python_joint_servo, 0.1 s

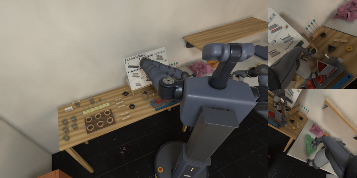R joints 12 42 5 132 58 -95 2, 431 -271 266, 0 0 -100, 87 50 0, 47, tips 15 16 124, 24 78 125, 7 78 125, -9 40 66, -21 39 60. L joints 81 35 -112 119 37 -89 119, 472 143 138, -1 2 -100, -91 -41 0, 57, tips 15 -12 124, 24 -83 125, 7 -83 125, -10 -40 62, -22 -39 56. Torso joints 793. Base. Camera -513 234 1097, 66 21 -72, 23 -97 -8
right.servo_j([0.208, 0.738, 0.084, 2.295, 1.014, -1.666, 0.037])
right.gripper.move(0.047)
right.move_thumb(0.015, 0.016, 0.124)
right.move_index(0.024, 0.078, 0.125)
right.move_middle(0.007, 0.078, 0.125)
right.move_ring(-0.009, 0.040, 0.066)
right.move_little(-0.021, 0.039, 0.060)
left.servo_j([1.421, 0.610, -1.954, 2.074, 0.640, -1.545, 2.080])
left.gripper.move(0.057)
left.move_thumb(0.015, -0.012, 0.124)
left.move_index(0.024, -0.083, 0.125)
left.move_middle(0.007, -0.083, 0.125)
left.move_ring(-0.010, -0.040, 0.062)
left.move_little(-0.022, -0.039, 0.056)
torso.move(0.793)
base.move(0.000, 0.000, 0.000)

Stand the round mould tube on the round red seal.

right.move_index(0.024, 0.077, 0.126)
right.move_middle(0.007, 0.077, 0.125)
right.move_ring(-0.009, 0.040, 0.065)
right.move_little(-0.021, 0.039, 0.059)
left.servo_j([1.479, 0.767, -1.997, 2.135, 0.572, -1.339, 1.854])
left.move_thumb(0.015, -0.011, 0.124)
left.move_index(0.023, -0.084, 0.125)
left.move_ring(-0.010, -0.040, 0.064)
left.move_little(-0.022, -0.039, 0.059)
